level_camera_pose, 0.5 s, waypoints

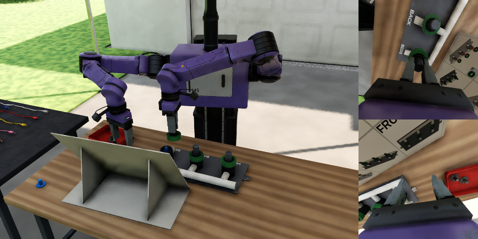R -256 668 1058, 1 100 0, -78 1 62, 67. L -60 643 1082, 0 100 -5, -25 -5 -97, 23. Base. Camera 799, -3 49 87, 100 6 0
R436667515501600500422501562067 L485661521500600495475495403023 B500500500

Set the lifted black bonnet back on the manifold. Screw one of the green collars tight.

R427667513500600500431500572067 L476674522498600493475493403011
